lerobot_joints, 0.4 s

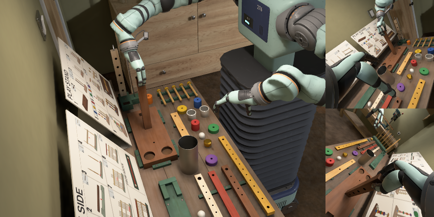R joints 85 27 -63 61 130 -77 -26, 547 39 257, 1 4 -100, -3 100 4, 13, tips 14 25 104, 18 51 105, 4 51 105. L joints -20 71 28 134 113 -67 21, 327 314 261, 2 -31 -95, -88 45 -16, 81, tips 13 10 103, 18 -89 104, 3 -90 105. Torso joints 307. Base. Camera 691 941 882, -18 -75 -64, -95 30 -9
{"right_j1.pos": 84.6, "right_j2.pos": 26.8, "right_j3.pos": -63.2, "right_j4.pos": 60.8, "right_j5.pos": 129.9, "right_j6.pos": -77.1, "right_j7.pos": -26.1, "right_grip.pos": 16, "right_thumb_x.pos": 13.6, "right_thumb_y.pos": 25.4, "right_thumb_z.pos": 104.2, "right_index_x.pos": 18.0, "right_index_y.pos": 50.8, "right_index_z.pos": 105.3, "right_middle_x.pos": 3.9, "right_middle_y.pos": 51.0, "right_middle_z.pos": 105.3, "left_j1.pos": -19.8, "left_j2.pos": 71.0, "left_j3.pos": 28.1, "left_j4.pos": 133.6, "left_j5.pos": 112.8, "left_j6.pos": -67.3, "left_j7.pos": 21.4, "left_grip.pos": 100, "left_thumb_x.pos": 12.7, "left_thumb_y.pos": 10.3, "left_thumb_z.pos": 103.3, "left_index_x.pos": 17.8, "left_index_y.pos": -89.1, "left_index_z.pos": 104.2, "left_middle_x.pos": 3.4, "left_middle_y.pos": -89.6, "left_middle_z.pos": 105.2, "t1.pos": 307.0, "forward.pos": 0.0, "left.pos": 0.0, "turn_left.pos": 0.0}

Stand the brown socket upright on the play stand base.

{"right_j1.pos": 83.7, "right_j2.pos": 26.6, "right_j3.pos": -63.8, "right_j4.pos": 61.4, "right_j5.pos": 128.0, "right_j6.pos": -75.6, "right_j7.pos": -25.6, "right_grip.pos": 0, "right_thumb_x.pos": 15.3, "right_thumb_y.pos": 41.1, "right_thumb_z.pos": 99.1, "right_index_x.pos": 17.2, "right_index_y.pos": 40.0, "right_index_z.pos": 101.4, "right_middle_x.pos": 4.0, "right_middle_y.pos": 45.6, "right_middle_z.pos": 103.1, "left_j1.pos": -19.8, "left_j2.pos": 71.0, "left_j3.pos": 28.1, "left_j4.pos": 133.6, "left_j5.pos": 112.8, "left_j6.pos": -67.3, "left_j7.pos": 21.4, "left_grip.pos": 100, "left_thumb_x.pos": 12.7, "left_thumb_y.pos": 10.3, "left_thumb_z.pos": 103.3, "left_index_x.pos": 17.8, "left_index_y.pos": -89.1, "left_index_z.pos": 104.2, "left_middle_x.pos": 3.4, "left_middle_y.pos": -89.6, "left_middle_z.pos": 105.2, "t1.pos": 307.1, "forward.pos": 0.1, "left.pos": -0.1, "turn_left.pos": 0.0}
